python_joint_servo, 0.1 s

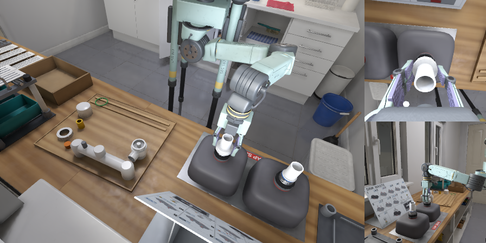R joints -81 100 77 104 77 100 161, 650 223 147, 0 0 -100, -11 -99 0, 54. Torso joints 610. Base. Camera 1087 167 659, -68 -15 -72, -29 95 7
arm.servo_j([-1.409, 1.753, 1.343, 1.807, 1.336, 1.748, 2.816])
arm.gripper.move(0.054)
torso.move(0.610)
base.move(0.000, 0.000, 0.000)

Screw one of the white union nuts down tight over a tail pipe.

arm.servo_j([-1.405, 1.752, 1.343, 1.802, 1.338, 1.749, 2.833])
arm.gripper.move(0.044)
